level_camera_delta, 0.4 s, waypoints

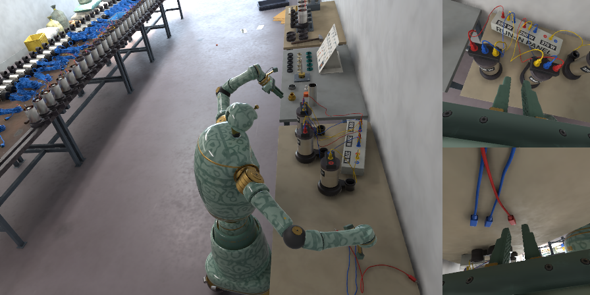R 336 1371 1002, -21 75 63, -95 0 -32, 20. L 176 1041 1767, 64 77 -9, -14 -1 -99, 20. Base. Camera 1428, -10 61 79, 99 17 0

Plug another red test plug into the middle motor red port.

R497542543506496503500 L500500500 B500500500
